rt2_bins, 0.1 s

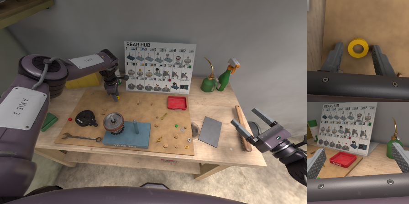R 415 -334 214, 86 51 0, 51 -86 0, 110. L 638 281 31, -1 0 -100, -99 -14 1, 48. Base. Camera 132 4 621, 63 5 -78, 8 -100 0

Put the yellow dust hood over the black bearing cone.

0 128 128 128 128 128 128 0 128 128 128 128 128 128 145 128 128 128
